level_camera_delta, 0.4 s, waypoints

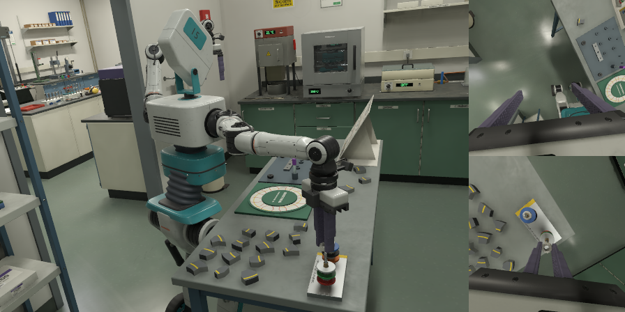R 182 557 853, 0 100 0, 42 0 -91, 25. L -138 242 2001, 0 100 0, 72 0 -69, 128. Base. Camera 1519, -3 32 95, 100 10 0

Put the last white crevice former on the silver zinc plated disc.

R502503500500500500495 L500500500
